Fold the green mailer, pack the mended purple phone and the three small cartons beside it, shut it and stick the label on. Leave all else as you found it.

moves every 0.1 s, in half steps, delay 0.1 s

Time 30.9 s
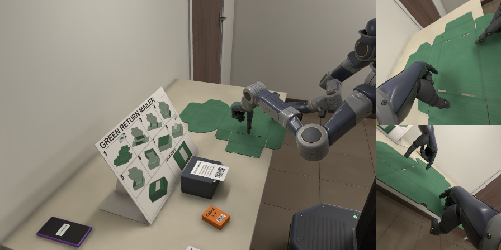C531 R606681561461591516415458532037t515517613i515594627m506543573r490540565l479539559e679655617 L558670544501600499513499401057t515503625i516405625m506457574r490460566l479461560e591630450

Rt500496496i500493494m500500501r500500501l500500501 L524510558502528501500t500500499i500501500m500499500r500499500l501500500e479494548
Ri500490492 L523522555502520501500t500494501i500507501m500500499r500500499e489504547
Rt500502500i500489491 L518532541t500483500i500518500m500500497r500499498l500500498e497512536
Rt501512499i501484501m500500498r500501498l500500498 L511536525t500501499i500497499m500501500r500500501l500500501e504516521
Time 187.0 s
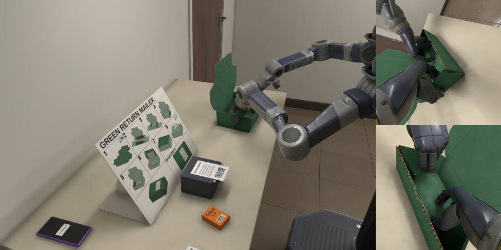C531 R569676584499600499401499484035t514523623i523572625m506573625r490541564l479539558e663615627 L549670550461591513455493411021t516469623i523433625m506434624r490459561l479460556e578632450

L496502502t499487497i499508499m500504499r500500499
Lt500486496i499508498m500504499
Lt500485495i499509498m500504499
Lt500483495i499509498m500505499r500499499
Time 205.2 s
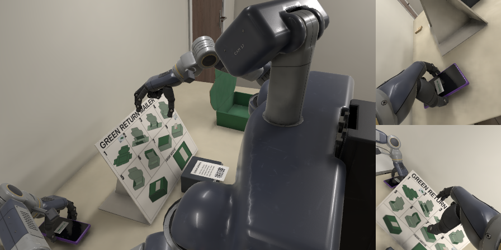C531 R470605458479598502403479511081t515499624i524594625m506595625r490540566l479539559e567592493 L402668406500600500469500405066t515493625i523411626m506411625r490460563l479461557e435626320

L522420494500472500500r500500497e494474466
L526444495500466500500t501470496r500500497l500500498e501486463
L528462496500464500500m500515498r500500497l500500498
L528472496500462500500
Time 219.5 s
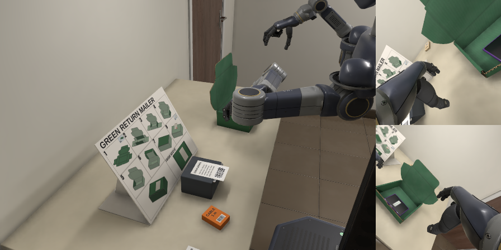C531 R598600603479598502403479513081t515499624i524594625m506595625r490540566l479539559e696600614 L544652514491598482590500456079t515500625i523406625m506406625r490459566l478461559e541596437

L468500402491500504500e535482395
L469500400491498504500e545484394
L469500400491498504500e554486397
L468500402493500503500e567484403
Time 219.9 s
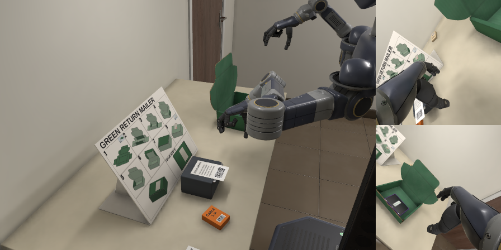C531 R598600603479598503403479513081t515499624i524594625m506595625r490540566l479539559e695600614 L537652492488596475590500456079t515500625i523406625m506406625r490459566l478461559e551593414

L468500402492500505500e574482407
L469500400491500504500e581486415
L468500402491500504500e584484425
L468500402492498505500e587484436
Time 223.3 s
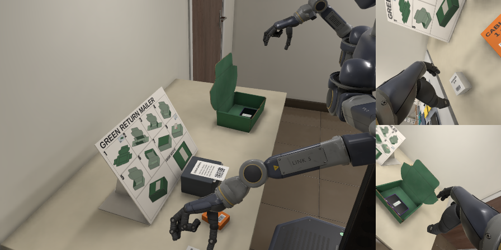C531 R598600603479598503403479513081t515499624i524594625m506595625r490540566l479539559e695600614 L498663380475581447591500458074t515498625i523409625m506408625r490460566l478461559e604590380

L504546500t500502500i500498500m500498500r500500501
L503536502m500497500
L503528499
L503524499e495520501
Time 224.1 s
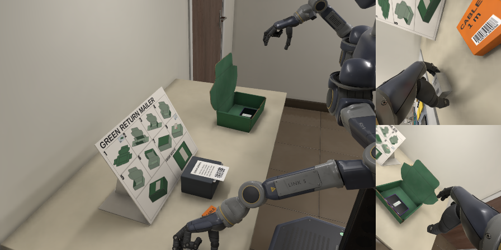C531 R598600603479598503403479513081t515499624i524594625m506595625r490540566l479539559e695600614 L499675380475581447591500458075t515498625i523408625m506408625r491460566l479461559e603600379

Lt500490500i500512500m500512500
Lm500512500
Lt500491500i500511500m500512500
Lt500491500i500505500m500505500
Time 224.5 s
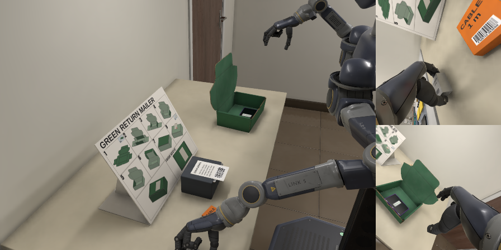C531 R598600603479598503403479513081t515499624i524594625m506595625r490540566l479539559e695600614 L499675380475581447591500458055t515490625i523419626m506420625r491460566l479461559e603600379

Lt500498500i500501500m500501500
Lt501486498i500505499m500505498r500500498l500500498
Lt502475496i499511498m500511497r500500497
Lt502472495i499514498m500513497l500500497
Lt501471494i499517497m499516496r500500497
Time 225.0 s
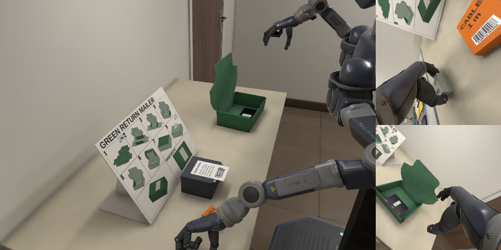C531 R598600603479598503403479513081t515499624i524594625m506595625r490540566l479539559e695600614 L499675380475581447591500458052t516488625i523420625m507420625r491460564l479461557e603600379

L503490499m499517496r500500497l501500498
L503452499l501499498
L504412505t502470494i499516498m500516496r499500497l500499498
L510402527e505410508
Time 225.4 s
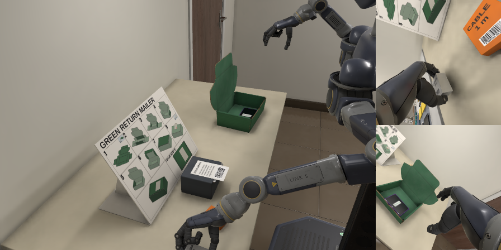C531 R598600603479598503403479513081t515499624i524594625m506595625r490540566l479539559e695600614 L499666380475581447591500458052t515489624i524422625m506422625r491460561l479460554e604591379

L518416552m500515497r500500497l500500498e502416513
L526446578e500444512
L533474594m499515496r500499498l500499498e500480504
L533490601
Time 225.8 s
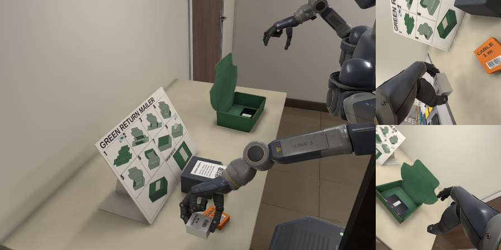C531 R598600603479598503403479513081t515499624i524594625m506595625r490540566l479539559e695600614 L504653396475581447591500458052t515489624i524422625m507422625r490460558l479459552e605579381

L533496601
L535500602500502500500r500499499l500499499e472522500
L535500602e457518505
L535500602e447520508
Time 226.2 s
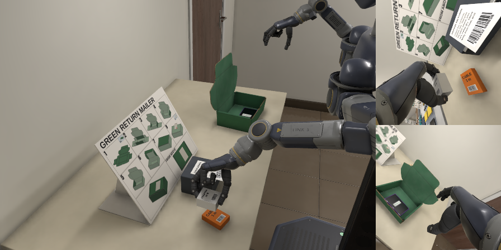C531 R598600603479598503403479513081t515499624i524594625m506595625r490540566l479539559e695600614 L512653419474581447590500457052t515489625i524422625m506422625r490459557l478458551e599584381

L535500602r499498499e430522516
L535498602e419522522
L535498602e406520533
L535500602499502497500e398522546
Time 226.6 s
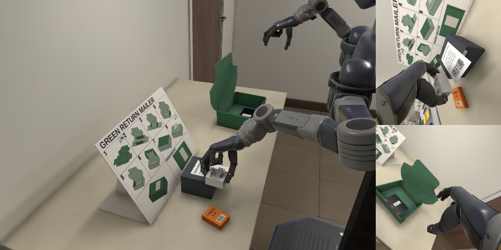C531 R598600603479598503403479513081t515499624i524594625m506595625r490540566l479539559e695600614 L519653442474581447590501457052t515489625i524422625m506422625r490457556l478458551e582589386

L535500602e393524559
L535500602e390530579
L534498604500500500500e392530596
L535500602500502500500e402528607
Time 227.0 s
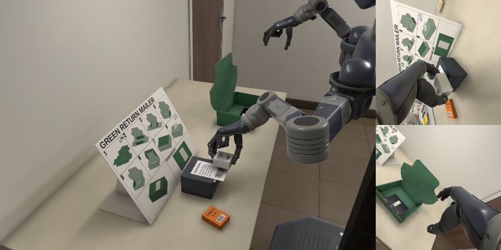C531 R598600603479598503403479513081t515499624i524594625m506595625r490540566l479539559e695601614 L527653465474581447590500456052t515489625i524422625m506422625r490457556l478458551e559595403

L535498602e414526621
L535500602e425510630
L535500602e439474641
L535498602e457452647
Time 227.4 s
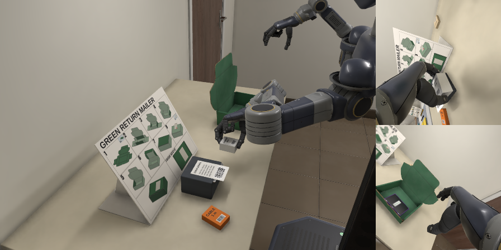C531 R598600603479598503403479513081t515499624i524594625m506595625r490540566l479539559e695600614 L533653485474581447590500455052t515489625i524422625m506422625r490457556l478458551e545598423

L535498602500502500500e474446641
L536498603e493446638
L535498602e510444636
L535500602e524450628
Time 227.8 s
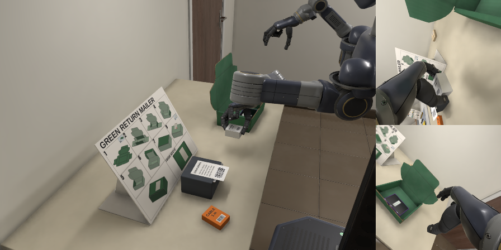C531 R598600603479598503403479513081t515499624i524594625m506595625r490540566l479539559e696600614 L542653510474581447589500455052t515489625i524422625m506422625r490457556l478458551e540584462

L533498601e530468613
L536498600e531496600
L534498599500502500500e534512592
L534498599500504500500e538516585
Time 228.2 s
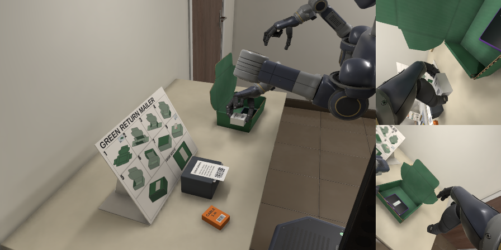C531 R598600604479598503403479513081t515499624i524594625m506595625r490540566l479539559e696600614 L548653530474581447589500455052t515489625i524422625m506422625r490457556l478458551e546580481

L534500599e544518582
L534500599e549522578
L532498591e551522570
L518498555e534512541
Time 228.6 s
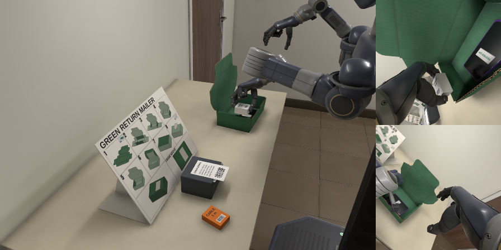C531 R598600604479598503403479513081t515499624i524594625m506595625r490540566l479539559e695600614 L556653555473580447589499454052t515489625i524422625m506422625r490457556l478458551e559586504

L507500516
hold
L499498495
R497502493t500504500i500496500m500496500 L496496491
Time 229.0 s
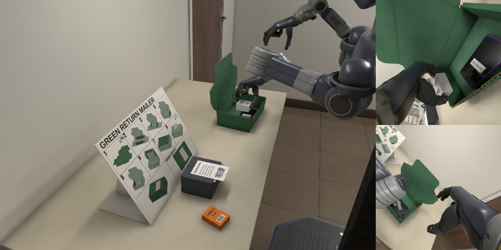C531 R598600603479598503403479513081t515499624i524594625m506595625r490540566l479539559e695600614 L557653558473580447589499454052t515489625i524422625m506422625r490457556l478458551e561586506

R479526473499502497500t501511501i500495501m500495500r500500499 L490484462
R458550449499504495500t500504500i500497500m500497500r499500500 L483474427502500501500e463462445
R446558438500506493500t500502500i500499500m500499500 L478472408e459452432
R447558436501506491500t500511500i500494500m500494500r500500498l500500499 L478476403e463462429
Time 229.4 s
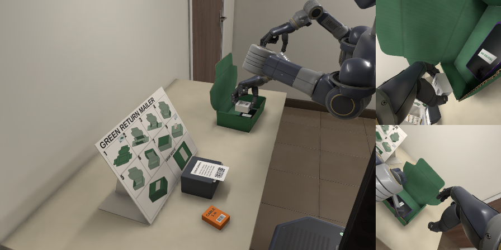C531 R590609595483599502403483516070t515505624i523590626m506591625r490540566l478539559e689598617 L554649545472581448588500453052t515489625i524422625m506422625r490457556l478458551e554579495

R450560440500506493500t500502500i500498500m500496500r501500500l501500500 L482484405e467472427
R450560443499506495500t500503500i500493500m500495500 L486490406e471478427
R449560442498506492500t500502499i500496499m500495500r500500501 L486492406e473480421
R448560439498506492500t500503500i500493500m500495500l500500501 L485494405e478480419
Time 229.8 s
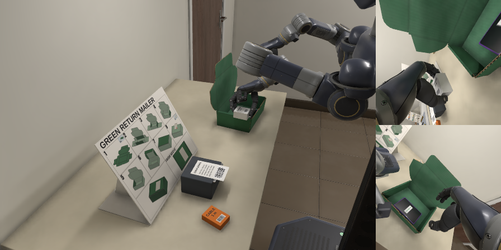C531 R578623582490599501403490520058t515511624i523583625m506584625r490540566l479539559e671593621 L550646524472581448588501453052t515489625i524422625m506422625r490457556l478458551e547574478

R448560439499506495500t500504500i500495500m500495500 L483498404e483480415
R450558440499506495500t500504500i500495500m500495500 L485498405e490478415
R450560440500506493500t500504500i500495500m500495500 L486496406e494484408
R450560443500506493500t500507500i500495500m500495500 L485496405498500499500e491510394
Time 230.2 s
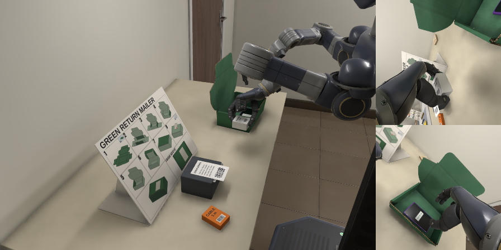C531 R567637570496600500403496525047t515516624i523577625m506578625r490540566l479539560e649593620 L546646503472581448588500453052t515489625i524422625m506422625r490457556l478458551e544570459

R454566445499506495500t500504500i500495500m500495500 L486498403e490540380
R458572449500504496500t500504500i500495500m500495500 L486498410e499552381
R471580459499502497500t500504500i500495500m500495500 L492498447e505536426
R484586472i500497500 L500498481
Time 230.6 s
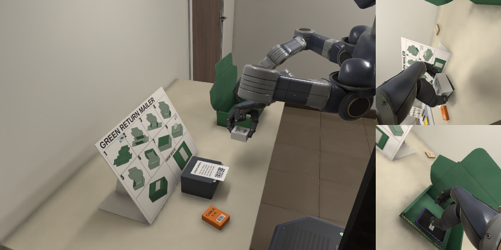C531 R557653559500600500404500528035t515521624i523571625m506572625r490540566l479539560e631600615 L542646486473581448588499453052t515489625i524422625m506422625r490457556l478458551e544578436

R494584487500500500500t500506499i500497499m500497499l500500499 L503496502
R499576495t501516496i499492498m500492498r500500498l500500498e490540489 Lt503469494i498515497
R502560497t500504500i500498500m500498500r500501500l500499500e497530493
R502546497t501509498i500496499m500496499r500501498l500500499e502526497
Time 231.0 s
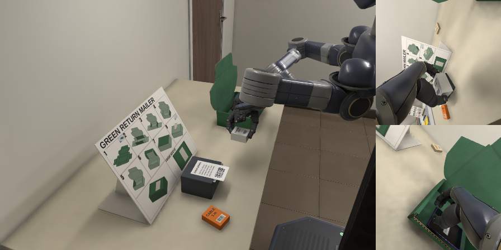C531 R556668557501600500404501528019t516532622i523565624m506566624r490540565l479539559e628607613 L543645486473581448588499453052t516489625i524422625m506422625r490457556l478458551e544578436

R501538498t499492502i501505501m500504501r500500501l500500501e504524498
R503530502e502518497
R506518506
R507504511m500502501
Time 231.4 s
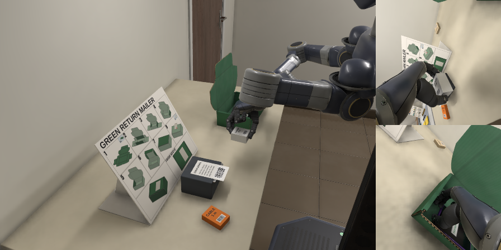C531 R556676557500600500404500528027t515527624i524568625m506568625r490540566l478539559e629612612 L543645486473581448588499453052t516489625i523422625m506422625r490457556l478458551e544578436

R510502515t499497500
R510502515
R510502515
R510498515
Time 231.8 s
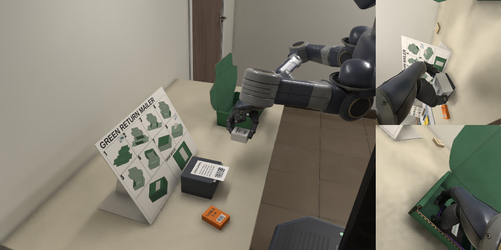C531 R557676559500600500404500528029t516525624i524569625m506569625r490540566l478539560e631613613 L543645486473581448588499453052t516489625i523422625m506422625r490457556l478458551e544578436

R504480505t498498501
R498458492e490476501
R499444490t500500501e487466499 Lt501469494m500515496
R500444496t501501500e495466504
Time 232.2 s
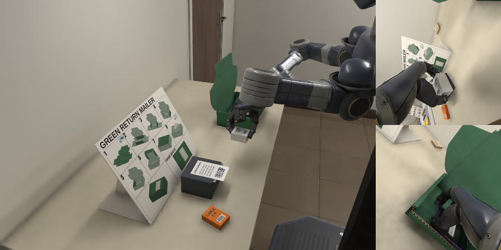C531 R558669559500600500404500528032t514523625i524569625m506570626r490540566l478539560e632608614 L542645486473581448588499453052t516489625i523422625m506422625r490457556l478458551e544578436

R501466498
R503488499
hold
hold
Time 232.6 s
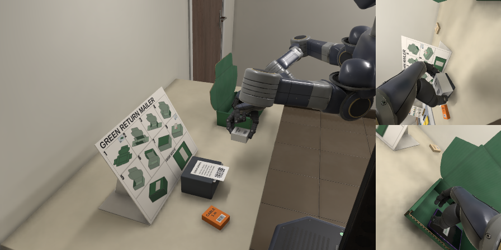C531 R558664559500600500404500528031t515524625i524569625m506570626r490540566l478539560e631605615 L543645486473581448588499453052t516489625i524422625m507422625r490457556l478458551e544578436

hold
hold
hold
L501498498
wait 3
R507456509 L510504538e493482559
